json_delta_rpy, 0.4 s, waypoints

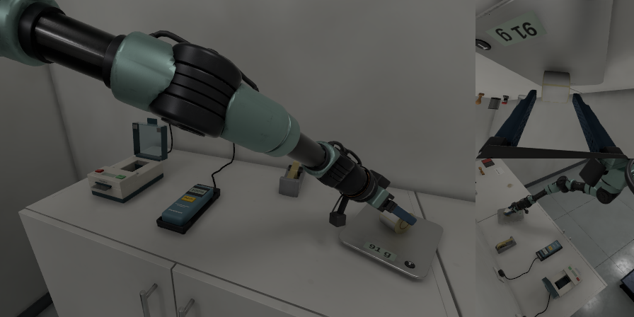R 488 -560 70, 55 -60 -58, 74 68 0, 63. Camera -114 -430 412, 84 36 -39, 40 -92 0

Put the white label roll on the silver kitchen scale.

{"arm": {"position": {"x": -9.0, "y": 9.8, "z": 47.8}, "rotation": {"roll": 0.3, "pitch": -0.2, "yaw": -0.1}, "grip": 0.97}}
